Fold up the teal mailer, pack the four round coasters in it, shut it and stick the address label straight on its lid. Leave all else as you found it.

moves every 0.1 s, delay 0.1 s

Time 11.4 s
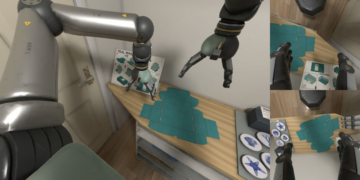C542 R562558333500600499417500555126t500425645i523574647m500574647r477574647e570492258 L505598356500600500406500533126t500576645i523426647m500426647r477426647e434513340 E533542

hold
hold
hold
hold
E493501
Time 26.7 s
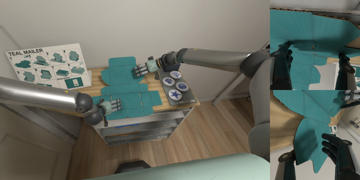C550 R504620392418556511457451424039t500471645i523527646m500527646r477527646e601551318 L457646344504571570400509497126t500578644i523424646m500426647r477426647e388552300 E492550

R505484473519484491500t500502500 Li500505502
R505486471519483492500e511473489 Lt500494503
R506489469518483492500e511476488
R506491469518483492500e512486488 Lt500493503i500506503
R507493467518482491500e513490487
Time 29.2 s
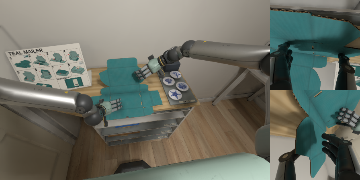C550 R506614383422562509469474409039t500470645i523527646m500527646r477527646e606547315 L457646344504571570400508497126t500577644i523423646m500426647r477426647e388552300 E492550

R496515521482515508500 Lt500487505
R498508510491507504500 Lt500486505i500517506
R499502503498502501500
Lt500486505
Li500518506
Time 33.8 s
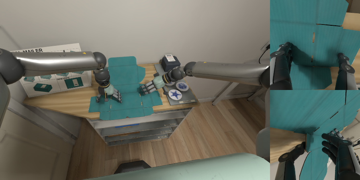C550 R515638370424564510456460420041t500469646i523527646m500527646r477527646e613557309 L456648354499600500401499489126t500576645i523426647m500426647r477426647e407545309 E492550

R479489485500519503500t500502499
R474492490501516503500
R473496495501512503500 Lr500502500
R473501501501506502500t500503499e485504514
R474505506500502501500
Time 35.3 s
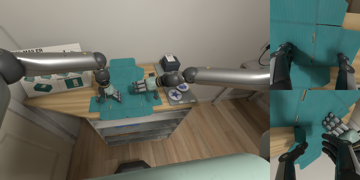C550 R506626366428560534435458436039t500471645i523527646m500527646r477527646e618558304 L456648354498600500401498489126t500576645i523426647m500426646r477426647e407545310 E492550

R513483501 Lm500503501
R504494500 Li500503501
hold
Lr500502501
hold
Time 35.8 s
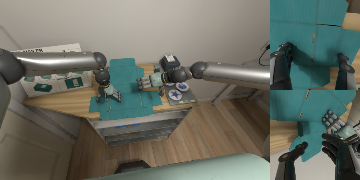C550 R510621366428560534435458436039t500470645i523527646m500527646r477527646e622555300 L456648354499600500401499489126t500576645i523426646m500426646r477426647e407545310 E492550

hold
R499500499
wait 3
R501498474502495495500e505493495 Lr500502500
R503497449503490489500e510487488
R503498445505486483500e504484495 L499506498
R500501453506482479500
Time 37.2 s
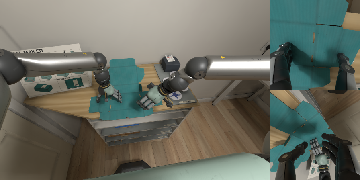C550 R511624334453586519458497409039t500470645i523527646m500527646r477527646e616543306 L456648354499600500401499489126t500576645i523426646m500426646r477426646e407546310 E492550

R493514476510482476500e436476537
R491518478512483477500e425482536
R491523481514484479500
R489530485516488483500 Lm500502502
R487536490518491487500
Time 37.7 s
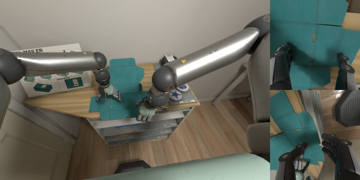C550 R509633322486595528496528404039t500470645i523527646m500527646r477527646e580532325 L457648354499600500401499490126t500576645i523426646m500426646r477426646e407545310 E492550

R488534495517494492500
R493526503512498498500e444514499
R498520511509500500500e467504497 Lr500502502
R500515517507500501500e485502498 Lr500503502
R499510520505500501500 Li500504502m500504501
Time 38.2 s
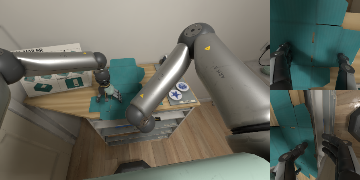C550 R504648324494585552510552415039t500470645i523527646m500527646r477527646e543539329 L457648354499600500401499489126t500576645i523426646m500425647r477425646e408545310 E492550

R498503523e516504503
R498495518499501500500e527502504
R500485509496500500500e526491501
R500481506494499499500
R499480508492500499500 Lm500503501
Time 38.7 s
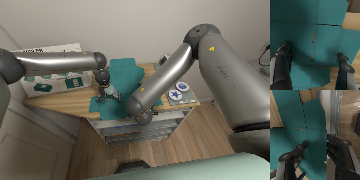C550 R503648333494585553509553416040t500470645i523527646m500528646r477528646e550538330 L457648354499600500401499490126t500576645i523426647m500426647r477426647e407545309 E492550

R499480513488499501500r500499500
R498482517486498504500i500499500 L499506498499500505500
R498485521484497506500r500497500
R497489523483497506500r500495499 Lr500503500
R496492525485498505500i500497500m500496500r500494499
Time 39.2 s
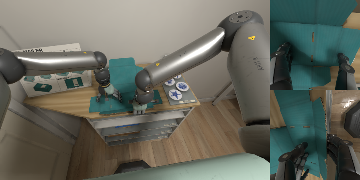C550 R503639339490594532510533406043t500470645i523530647m500531647r477532647e571532327 L457647354498600500401498489126t500576645i523425647m500426647r477426647e408545310 E492550

R495495525487499503500m500495500r500493499 Li500505501m500504500
R495500524489500502500r500492499 Lm500504501
R496504523490500501500i500496499m500494499r500492498
R497505517494500500500r500492498 Li500505502
Rm500495499
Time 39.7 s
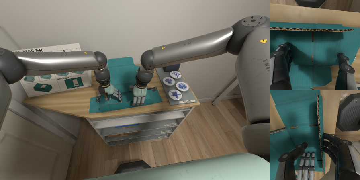C550 R502638349485598509511511401042t500470645i523529647m500530647r477530647e576534326 L457648355498600500401498488126t500576645i523425646m500426646r477427646e408545310 E492550

R500499492504501500500m500495499e502496499
R503495475511501501500e509492496 Li500506503r500502502
R503497465518502499500i500498500e498491498 L499506495
R503505461524503494500i500501501m500499500e467494505
R500506471520503493500m500503501r500499500e458499508 Li500507502m500504502
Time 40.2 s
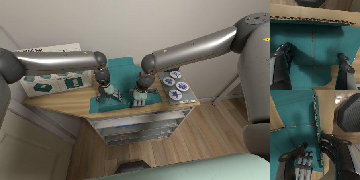C550 R502638344486597521510522403037t500470645i523526646m500525646r477525646e576532326 L456647354498600500401498488126t500576645i523425646m500426646r477426647e407545309 E492550

R499502487509501497500r500503501e477502504 L498507496i500506502
R500501497i500501500m500503500r500504501e493499500
Rr500504501e499501500 Lr500502501
Li500507503
Lm500504502
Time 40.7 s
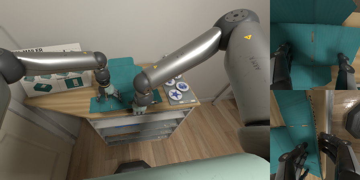C550 R503640337492592538510539408040t500470645i523528647m500527647r477527646e566531328 L457647354498600501401498488126t500576645i523425646m500426647r477426647e408545309 E492550

R514496499500501500500 Lr500501500
R538491500499502501500
R553489501495507506500
R555491501490514511500e585505469 Li500508503
R546495501486519515500e580508461
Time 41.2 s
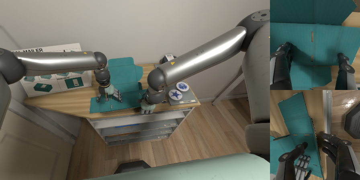C550 R517637337491593536504536407040t500470645i523528647m500528646r477528647e585531323 L457648354498600500401498488126t500576645i523425646m500426647r477426647e408545309 E492550

R535498501484523517500e570516459
R526500502483524518500e556521461 Li500507502
R519501502483523518500
R516502503483524518500
R513503502483524518500 Lm500503501
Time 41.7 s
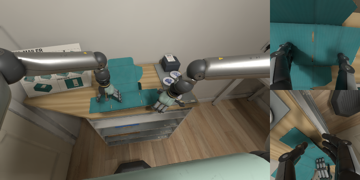C550 R534636337470594516458502409040t500470645i523528647m500528646r477528647e619539301 L457648355498600500401498488126t500576645i523426647m500427647r477427647e407545310 E492550

R511504502483524518500
R510504501483524519500
R508504501483523519500 Lr500500499
R507505501483523518500 Lm500503501
R507505501483524518500 Li500506502
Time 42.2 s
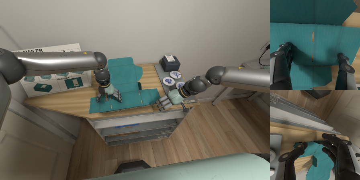C550 R539638338443582506430456443040t500470645i523528647m500528646r477528647e631549286 L456648355498600500401498488126t500576645i523426647m500427647r477427647e407545310 E492550

R506505500483524519500 Lr500499500
R504505500483524519500
R504505500484523518500 Lm500502501
R495503500488518514500
R480499500
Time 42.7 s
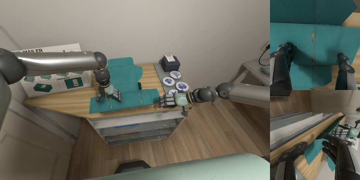C550 R542641339422561514438422496040t500470645i523528647m500528646r477528647e637556274 L456648355498600500401498488126t500576645i523426646m500426647r477426646e407545310 E492550

R470496499 Li500506503r500500501
R469495499500500500500
R469496499
R470496499
R477493505500497500500 Lm500503501
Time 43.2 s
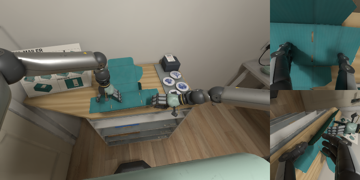C550 R528640339420557517442418504040t500470645i523528647m500528646r477528647e634558282 L456648355498600500401498488126t500576645i523425647m500426647r477425647e407545310 E492550

R487489515501492500500
R492488521501487500500 Li500507502
R489488523500481500500
R484489518500481500500e472489537
R478490513500484500500 Lr500500499
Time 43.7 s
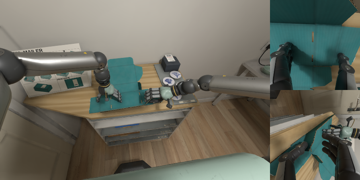C550 R520635347418557502443418493040t500470645i523528647m500528646r477528647e626556295 L456648355498600500401498488126t500576645i523426647m500426647r477426647e407545310 E492550

R475493505500489500500
R473495498501493500500t500501500
R476499491501497500500
R478502485500499500500t500502499 Lm500502501
R482505481
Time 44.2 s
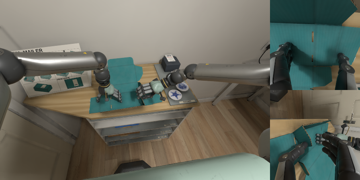C550 R508632349419557486445418482040t500470645i523528647m500528646r477528647e615554307 L457648354498600500401498488126t500576645i523426646m500426647r477426646e407545309 E492550

R485508479
R491507484 Lr500500501
hold
R505495504 Lr500501501
R514486515t500499500
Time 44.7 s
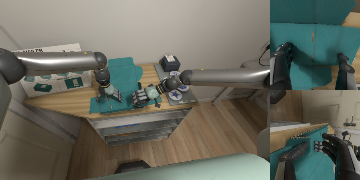C550 R501635341419557486445418481039t500471644i523528647m500528646r477528647e614557308 L457648354498600500401498488126t500576645i523426646m500426646r477425646e407545310 E492550

R519478519
R520474515t500499501e507484494
R521472511
R521473508
R519481507509493501500
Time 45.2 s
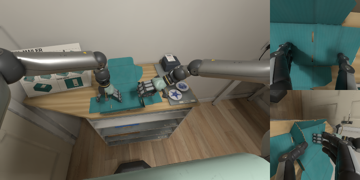C550 R511623349419557486446418482040t500470645i523528647m500528646r477528647e618550304 L457647354498600500401498488126t500576645i523426646m500426647r477426647e407545309 E492550

R516493508522483503500 Li500508503
R513501509531478504500 Lr500501500
R511504509533477505500e495492504
R512506509533476505500
R512506509532477505500e496500504
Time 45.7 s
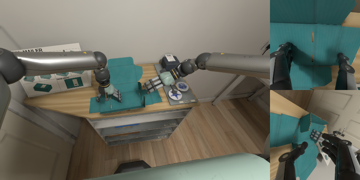C550 R521620353420558486463433436040t500470645i523528647m500528646r477528647e620545302 L457647354498600500401498488126t500576645i523426646m500426647r477426646e407545309 E492550

R512509508533477505500e497504503
R512513509533477505500e496505505
R511523508531478504500e495509508
R510536507528480504500e492519510
R507532504519486503500
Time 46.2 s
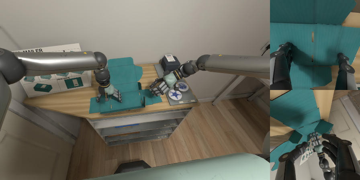C550 R528627359420559486504483402040t500470645i523528647m500528646r477528647e618547304 L456648354498600500401498488126t500576645i523426647m500426647r477426646e407545310 E492550

R502514501509494501500
Li500507503r500501501
hold
hold
hold
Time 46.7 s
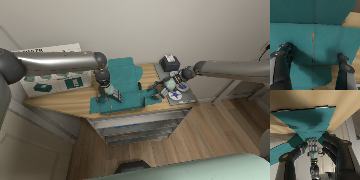C550 R529636360420559486518501402040t500470645i523528647m500528646r477528647e617551306 L456648354498600500401498488126t500576645i523426647m500426647r477426647e407545310 E492550

Rt500499500i500501500m500501500r500501500
Rt500487502i500513502m500514502r500514502 Lr500502500
Rt500459499i500533500m500536500r500533500 Lm500501501
Rt500440489i500561489m500557492r500561489
Rt500440479i500556485m500554486r500556485
Rt500458479i500542482m500537485r500542482
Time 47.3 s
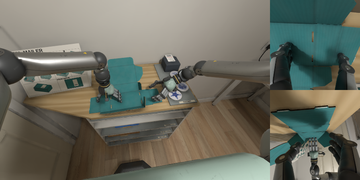C550 R529636360420559486517500402102t500440647i523559648m500559648r477558648e617551305 L456648354498600500401498488126t500576645i523426647m500426647r477426646e407545309 E492550

Rt500477484i500522486m500523485r500522486
Rt500489491i500510492r500510492
hold
Rm500503498 Lm500502500r500502501
R494505493500506500500
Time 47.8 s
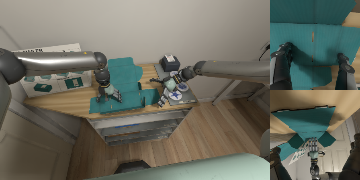C550 R529636360420559486517500402126t500399626i523602629m500599631r477601629e617551305 L456648354498600500401498488126t500576645i523426647m500426647r477426646e407545309 E492550

R486513485500513500500
R479514482500515501500
R475512483500514501500 Lm500501500
R471508486500510500500
R469505489500505500500 Li500507502r500501501
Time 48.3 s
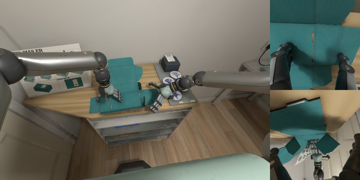C550 R521642354419558502498500400126t500397625i523601629m500602629r477601630e621557300 L456648355498600500401498488126t500576645i523426647m500426646r477426646e407546310 E492550

R475503500499503500500
R487503514497501500500 Lm500501501
R494502522496500500500
R495501524496500500500
R495502525497500500500e480501518 Lr500502501
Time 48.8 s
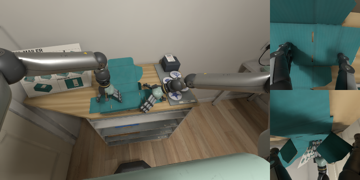C550 R511644357419559504493496400126t500397625i523601629m500603628r477601630e615560306 L457648354498600500401498488126t500576645i523426646m500426646r477426647e408546310 E492550

R495505526498500500500
R494507520500496500500m500495504
R490504506501489500500m500496503 Lr500502501
R490501498502486500500m500497502
R490500497502485500500m500497502r500502499 Lm500501501
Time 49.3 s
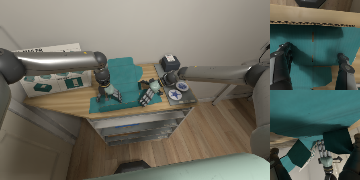C550 R508644366419558492502490401126t500397625i523601629m500603628r477601629e605560315 L456648354498600500401498488126t500576645i523426646m500426646r477426647e407545309 E492550

R493500497502489499500
R496500499r500501499
R499500499501499500500m500501500r500499500 Li500507503
hold
hold
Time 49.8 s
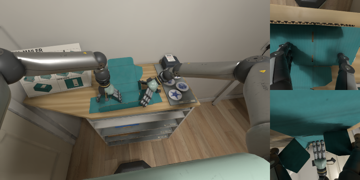C550 R506645365421558481517491402126t500397625i523601629m500601629r477603628e598559319 L457648354498600500401498488126t500576645i523426646m500426647r477426647e407545309 E492550

R499498499i500497502m500499501r500501500
R500497498502500500500i500494503m500499500 Lr500502500
R501497498i500494503
R501496498502500500500i500494503
R501496498502500500500i500495503
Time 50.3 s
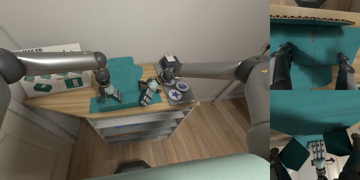C550 R506644364421559482517493402126t500398625i523595633m500601629r477603628e600558318 L457648354498600500401498489126t500576645i523426647m500426647r477426646e407545309 E492550

R501496498502500500500i500494504r500499500 Lm500502500
R502496498502500500500i500495504m500502499
R501496498502500501500i500495504
R501496497502500501500t500503503i500499501m500497502r500499501 Lr500502501
R501496498502500500500t500511508i500494503m500492506r500495504
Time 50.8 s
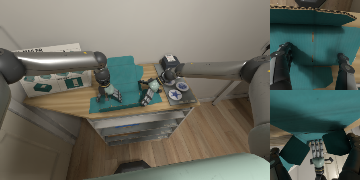C550 R507643363421558484517496402126t500398625i523589637m500603628r477602629e602557317 L457648354498600500401498489126t500576645i523426647m500426646r477426646e407545309 E492550

R501496498502500500500t500519512i500489504m500488508r500491507
R500496497502500500500t500520512i500488505m500488508r500490507
R500496496t500518510i500487506m500488507r500490506
R499497497501500500500t500513507i500486506m500490505r500491505 Lm500501501r500502501
R498497497501500500500t500512506i500484507m500490504r500490504
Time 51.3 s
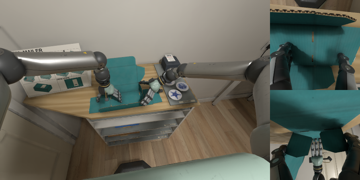C550 R508641362420559486517499401126t500415637i523582640m500591636r477591636e604556315 L456648354498600500401498488126t500576645i523426647m500426646r477426646e407545309 E492550

R497497496t500513506i500482508m500490504r500489504
R497498497t500511506i500482508
Rt500513506i500479508m500492504r500491504 Lr500502501
Rm500491505
Rt500518506i500472505m500483508r500485507 Li500506502
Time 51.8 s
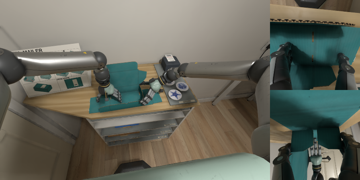C550 R508640361420559486517500402126t500427643i523575645m500579642r477578642e605555315 L456647354498600500401498488126t500576645i523427647m500426647r477426647e407545310 E492550

Rt500517506i500470505m500482508r500486507
Rt500518506i500470504m500482507r500486506
Rt500518505i500473504
R495502501t500522506i500471503m500480506r500484506 L498501497499500504500t500496500i500504500m500503500r500503500
R495504501m500480505r500484505 L497490499499497504500t500493500i500506500m500506500r500506500
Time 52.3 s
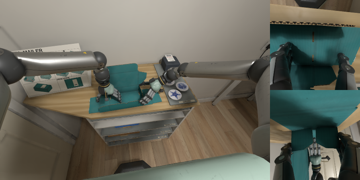C550 R509640361421559485518500402126t500427645i523569646m500573646r477572646e605555315 L456647355498600500401498488126t500576645i523427647m500427647r477427647e407545310 E492550

R497505500m500480505r500483505 L495476497500496502500t500490500i500508499m500509499r500509499e505476499
Rt500523506i500481502m500479505r500483504 L492465491501497500500t500489500i500509499m500510499r500510499
L487463484503498497500t500491499i500510499m500510499r500510499
L482465480504498492500t500492500i500510500m500510500r500510500
L479469479505497487500t500494500i500510500m500511500r500511500
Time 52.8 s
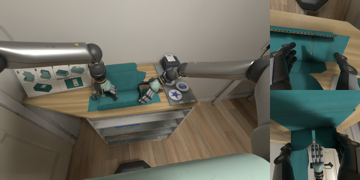C550 R507640362420559486518500402126t500424644i523561647m500570647r477569648e605555315 L452634351498600501402499482105t500563645i523440647m500440647r477440647e401535305 E492550

Ri500484502 L480474479506495483500t500494500i500511500m500511500r500511500
L483479479507495482500t500493500i500512500m500512500r500512500
L485484479508495481500t500492500i500512500m500511500r500512500
L488489480508495481500t500491499i500512500m500512500r500512500
Ri500486502m500480505r500484504 L489492481508494481500t500491500i500512500m500512500r500512500
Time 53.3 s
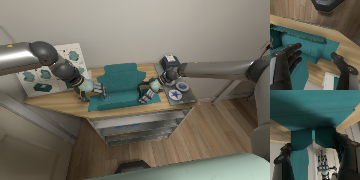C550 R508640362420559486518500402126t500424644i523561647m500570647r477569648e605555315 L444621340528595515408531477080t500554645i523456647m500456647r477456647e370537280 E492550

L492496482508495481500t500490500i500511500m500512500r500511500
L493500481508495480500t500490500i500505500m500505500r500505500
Rm500479505r500483505 L494504482508495481500t500490500i500505500m500505500r500505500
L495509483508495481500t500490500
Rm500478505 L496518484507495482500t500489500i500502500r500502500
